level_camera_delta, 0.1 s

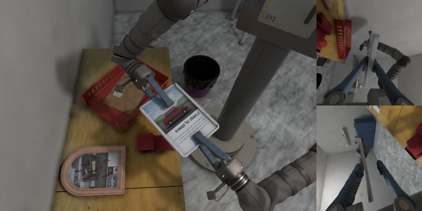R 37 667 438, 64 25 -73, -17 97 19, 50. L 138 671 320, -64 -11 76, 7 -99 -9, 2. Camera 901, 1 83 55, 100 -1 0

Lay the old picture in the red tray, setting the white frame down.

R504525496500500500500 L500500500500500500498
